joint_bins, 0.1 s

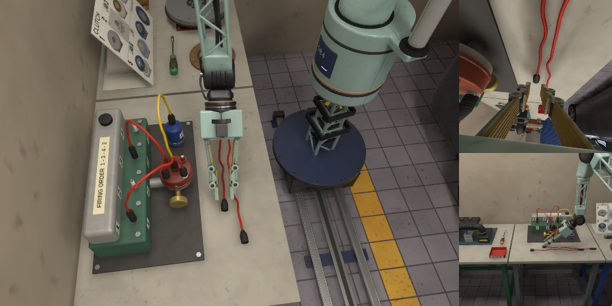R joints -15 56 127 -56 -48 -4, 665 381 66, 21 69 -69, -96 29 0, 30. Torso joints 221. Base. Camera 809 826 991, -19 -51 -84, -94 34 0

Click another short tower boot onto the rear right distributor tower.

128 129 127 129 128 127 44 128 128 128 128
